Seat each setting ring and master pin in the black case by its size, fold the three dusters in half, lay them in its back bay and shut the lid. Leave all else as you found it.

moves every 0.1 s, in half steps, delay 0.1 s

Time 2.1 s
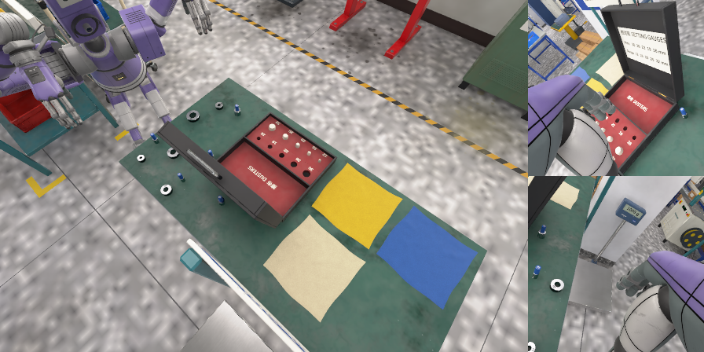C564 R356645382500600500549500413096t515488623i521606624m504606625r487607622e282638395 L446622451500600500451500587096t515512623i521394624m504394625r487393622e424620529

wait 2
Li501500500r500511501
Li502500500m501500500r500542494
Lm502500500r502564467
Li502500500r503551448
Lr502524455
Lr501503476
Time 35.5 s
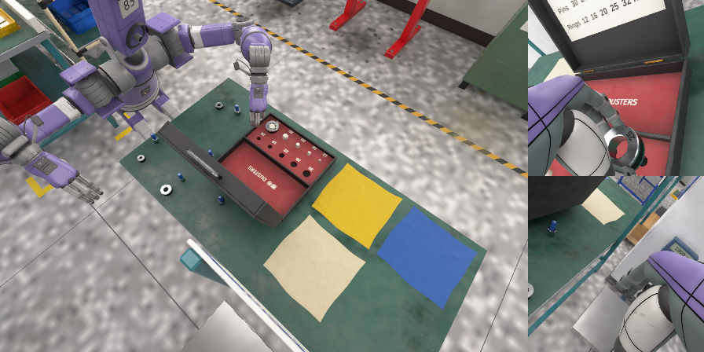C564 R366668330500600500586500448096t515488623i521606624m504606625r487607622e296669364 L494695413500600500501500600042t515483624i524426626m506427625r490457556e480668506

L596498489500494498500
L590500491
L581502490500496500500
L569500490500494498500
L552498493
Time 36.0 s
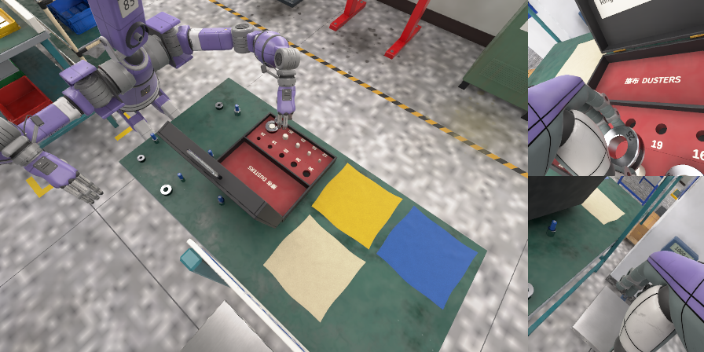C564 R366668330500600500586500448096t515488623i521606624m504606625r487607622e296669364 L521696410499600500496500600042t515483624i524426626m506427625r490457556e479667490

L536496496500498498500
L518496499
L506498499
hold
hold
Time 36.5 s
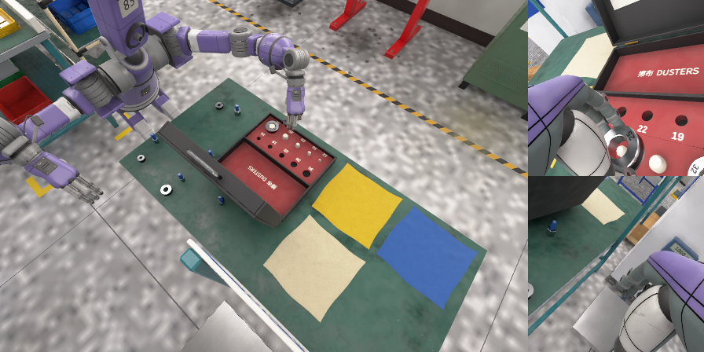C564 R366668330500600500586500448096t515488623i521606624m504606625r487607622e296669364 L526695409500600500495500600042t515483624i524426626m506427625r490457556e478666485

L496508499t503479496
L494518499
L493526497
L491534497
L491540497
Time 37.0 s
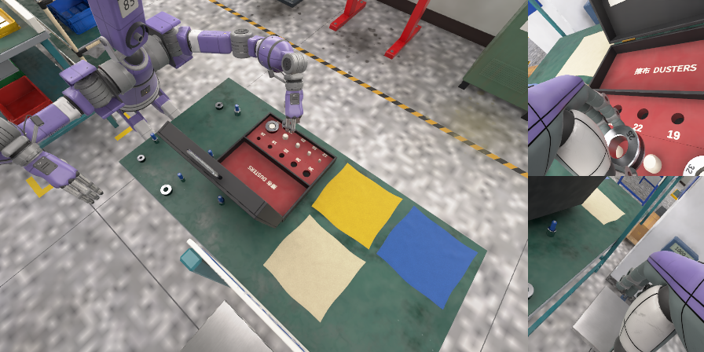C564 R366668330500600500586500448096t515488623i521606624m504606625r487607622e296669364 L524701409500600500495500600042t516483624i524426626m506427625r490457556e479669487

L491544497
L493540497e505514507
L498534500
L500524500500498500500
L500518500
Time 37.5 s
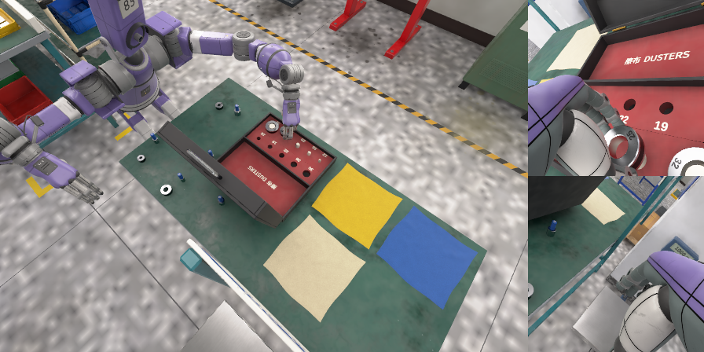C564 R366668330500600500586500448096t515488623i521606624m504606625r487607622e296669364 L523711408500600500494500600042t516483624i524426626m506427625r490457556e480673490

hold
Lt501479496m500509498
hold
hold
L498500500
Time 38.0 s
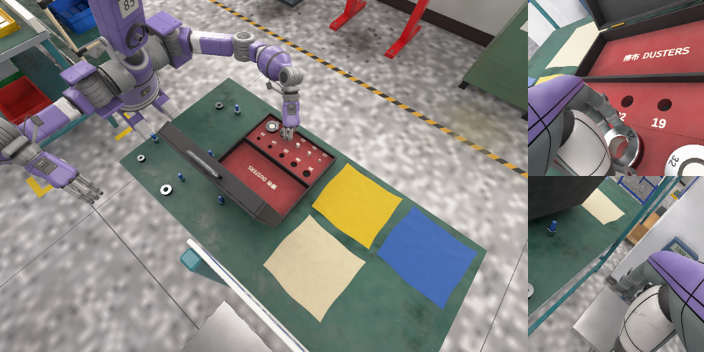C564 R366668330500600500586500448096t515488623i521606624m504606625r487607622e296669364 L523712408500600500494500600042t515483624i524426626m506427626r490457556e480674490

L498504500500502500500
L500506500
L500506500
L500506500
L500506500
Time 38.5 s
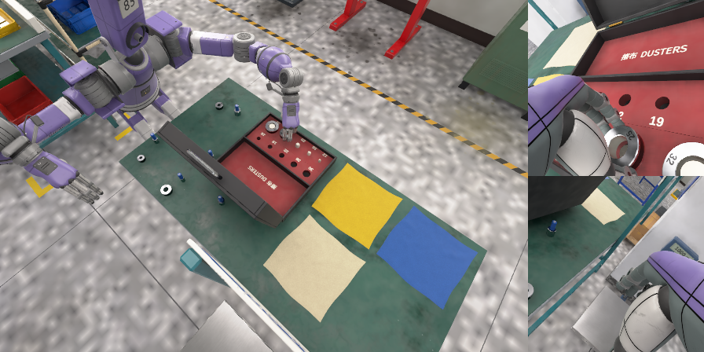C564 R366668330500600500586500448096t515488623i521606624m504606625r487607622e296669364 L523714408500600500495500600042t515483624i524426626m506427626r490457556e480675490

L500506500
L500506500
L500506500
L500506500
L500508500
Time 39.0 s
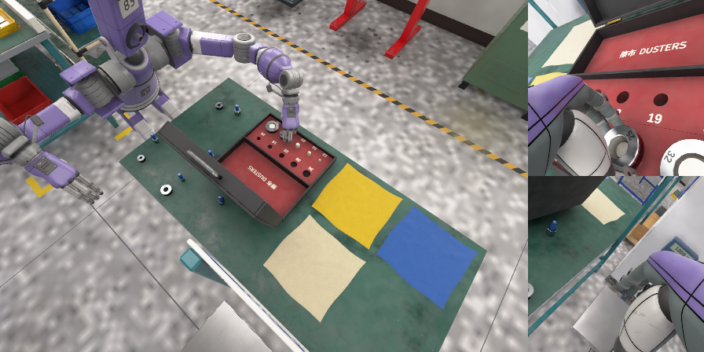C564 R366668330500600500586500448096t515488623i521606624m504606625r487607622e296669364 L523716408500600500495500600042t515483624i524426626m506427626r490457556e480676490

L500508500
L498506500
L498506500
L500506502
L500506500
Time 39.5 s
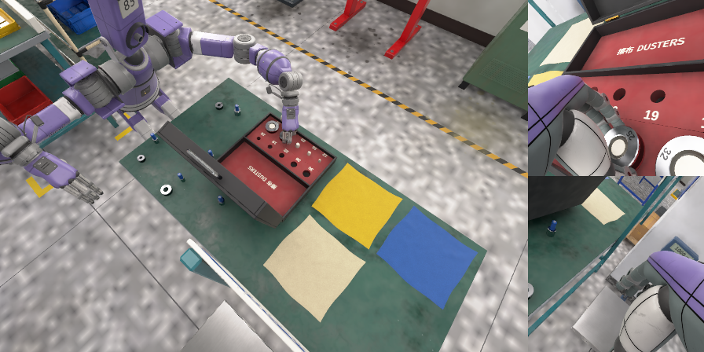C564 R366668330500600500586500448096t515488623i521606624m504606625r487607622e296669364 L523718408500600500495500600042t515483624i524426626m506427626r490457556e480678491

L500506500
L500498500
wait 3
L500500500
hold
Lt500484497i499509498m500507498
Lt500495499i499503499m500503499
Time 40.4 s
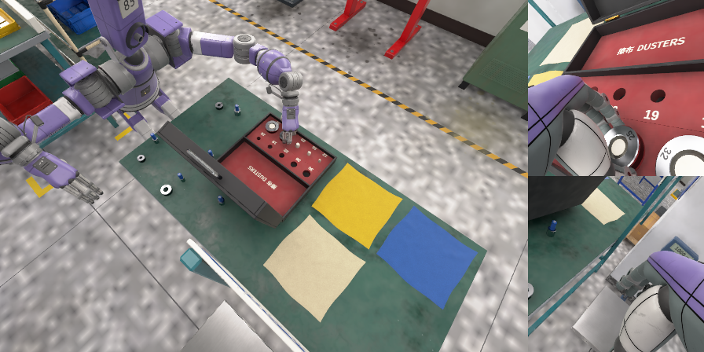C564 R366668330500600500586500448096t515488623i521606624m504606625r487607622e296669364 L523718408500600500495500600042t515483624i524426626m506427626r490457556e480678491

Lt500501500i500499500m500499500
Lt500501500m500499500
Lt500501500i500498500m500498500
Lt500502500i500497500m500497500
Lt500505500i500494500m500493500r500501502
Lt500509500i500491500m500490500r500501505
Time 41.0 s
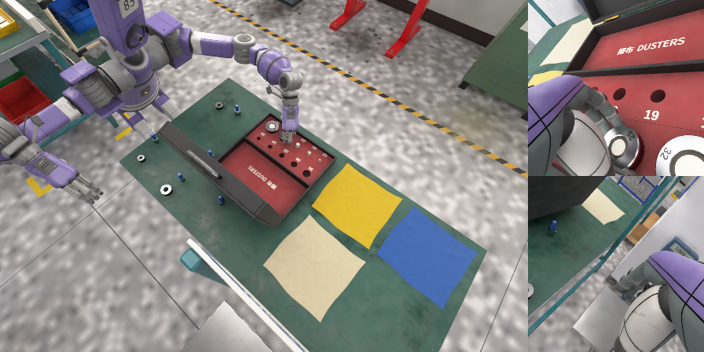C564 R366668330500600500586500448096t515488623i521606624m504606625r487607622e296669364 L523718408500600500495500600048t515486624i524422625m506423626r490457556e480678491

Lt500506500r500502506
Lt500503500r500502506
Lr500501505
Lt500499500
Lr500500502
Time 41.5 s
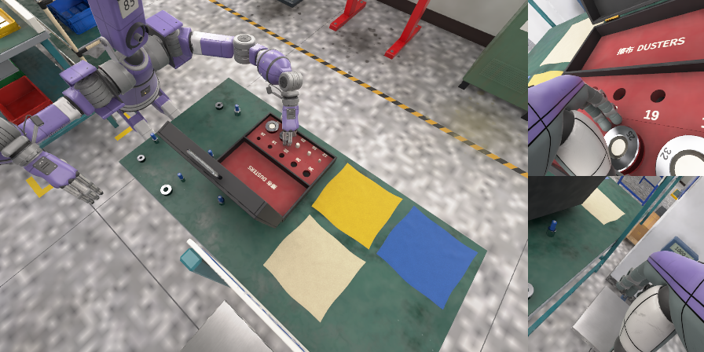C564 R366668330500600500586500448096t515488623i521606624m504606625r487607622e296669364 L523718408500600500495500600063t515492624i524414625m507414626r490460565e480678491

hold
L500498500r500500501
L500482500
L500464500
L500444500
L498430500
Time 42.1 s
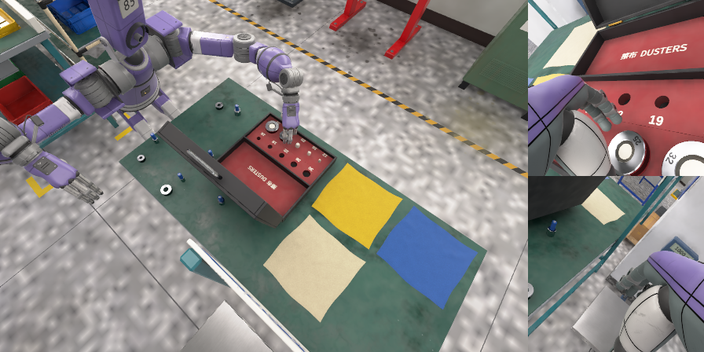C564 R366668330500600500586500448096t515488623i521606624m504606625r487607622e296669364 L523711408500600500495500600063t515492624i524414625m507414626r490460566e480674490

L486420500
L470422501
L444446506e504474534
L422474509502502500500e503486554
L411492511
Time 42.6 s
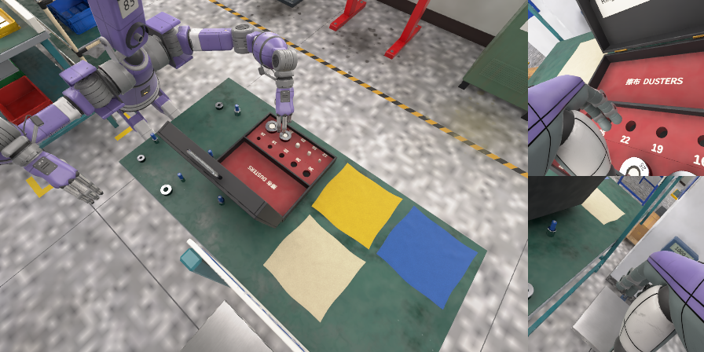C564 R366668330500600500586500448096t515488623i521606624m504606625r487607622e296669364 L514695409501600500495500600063t515492624i524414625m506414626r490460566e480668493

L406500508500502502500
L406502508
L408502510
L404502511
L408502508500502502500e498490523
